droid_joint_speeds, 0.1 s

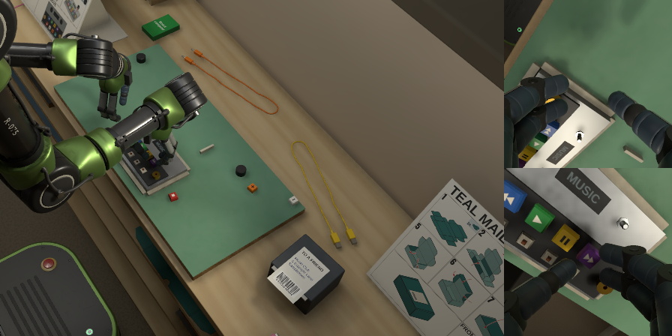R joints -11 2 86 34 -109 61, 415 -96 76, 0 0 -100, 71 -70 0, 19, tips 0 -18 145, 12 18 147, -12 17 146. L joints -36 -7 97 -38 -78 -107, 414 66 93, 0 1 -100, 83 56 0, 33, tips 0 26 146, 12 -24 147, -12 -24 147. Torso joints 804. Base. Camera -6 -851 1215, 42 42 -80, 80 -60 10

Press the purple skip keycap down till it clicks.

[-0.04, -0.03, 0.16, -0.31, 0.08, 0.01, 0.85, 0.000, 0.000, 0.000, 0.000, 0.000, 0.000, 0.000, 0.000, 0.000, 0.00, 0.00, 0.00, 0.00, 0.00, 0.00, 0.74, 0.000, 0.000, 0.000, 0.000, 0.000, 0.000, 0.000, 0.000, 0.000, 0.000, 0.000, 0.000, 0.00]
